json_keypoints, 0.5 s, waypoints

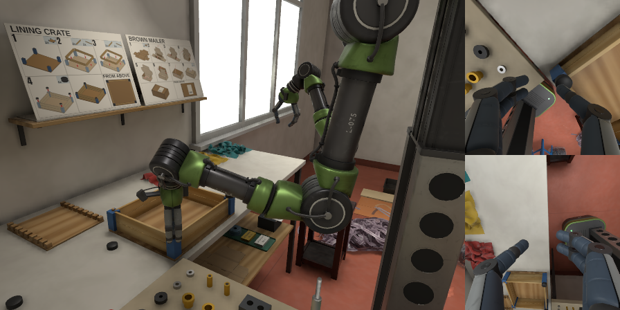R 375 -474 289, 9 -1 -100, -99 11 -9, 44, tips 0 -31 146, 12 30 146, -12 30 146. L 482 258 113, 0 0 -100, 59 -81 0, 44, tips 0 31 146, 12 -30 146, -12 -30 147. Base. Camera 72 832 553, 37 -88 -31, -92 -40 2
{"right": {"points": [365.0, -472.5, 408.2, 406.7, -476.9, 291.4, 343.7, -470.2, 285.9], "thumb": [0.0, -30.9, 145.6], "index": [11.5, 29.8, 146.4], "middle": [-11.5, 29.8, 146.4]}, "left": {"points": [481.6, 257.7, 233.2, 500.6, 232.1, 113.2, 462.8, 283.5, 113.2], "thumb": [0.0, 30.9, 145.6], "index": [11.5, -29.8, 146.5], "middle": [-11.5, -30.2, 146.7]}, "base": [0.0, 0.0, 0.000]}

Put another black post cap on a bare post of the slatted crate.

{"right": {"points": [369.4, -470.9, 407.1, 411.6, -475.2, 290.3, 348.1, -468.9, 284.8], "thumb": [0.0, -31.1, 145.9], "index": [11.5, 30.4, 146.9], "middle": [-11.5, 30.4, 146.9]}, "left": {"points": [485.9, 257.5, 230.6, 504.6, 233.2, 110.2, 466.5, 284.9, 111.0], "thumb": [0.0, 31.2, 145.7], "index": [11.5, -29.9, 146.4], "middle": [-11.5, -30.2, 146.6]}, "base": [71.5, 16.0, -0.129]}
